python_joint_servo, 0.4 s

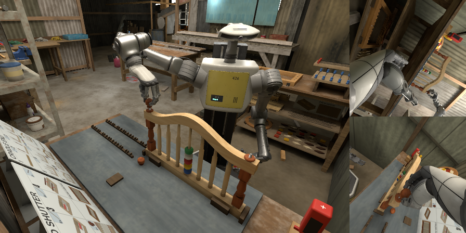R joints 119 102 -95 123 129 -62 -20, 492 -332 1067, 2 -2 -100, 50 87 -1, 25, tips 15 29 134, 26 70 135, 7 69 135, -11 47 60. L joints -40 10 -5 101 143 -62 18, 260 138 634, 32 -56 77, -84 22 50, 104, tips 9 10 133, 25 -112 135, 6 -113 135, -11 -113 131. Torso joints 570. Base. Camera 1168 -89 1395, -85 -17 -49, -20 98 2
right.servo_j([2.078, 1.788, -1.658, 2.140, 2.253, -1.084, -0.347])
right.gripper.move(0.025)
right.move_thumb(0.015, 0.029, 0.134)
right.move_index(0.026, 0.070, 0.135)
right.move_middle(0.007, 0.069, 0.135)
right.move_ring(-0.011, 0.047, 0.060)
left.servo_j([-0.689, 0.173, -0.093, 1.761, 2.491, -1.074, 0.309])
left.gripper.move(0.104)
left.move_thumb(0.009, 0.010, 0.133)
left.move_index(0.025, -0.112, 0.135)
left.move_middle(0.006, -0.113, 0.135)
left.move_ring(-0.011, -0.113, 0.131)
torso.move(0.570)
base.move(0.000, 0.000, 0.000)

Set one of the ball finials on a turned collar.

right.servo_j([2.069, 1.806, -1.659, 2.174, 2.226, -1.068, -0.340])
right.gripper.move(0.010)
right.move_thumb(0.014, 0.042, 0.131)
right.move_index(0.025, 0.066, 0.133)
right.move_middle(0.006, 0.062, 0.133)
right.move_ring(-0.011, 0.046, 0.061)
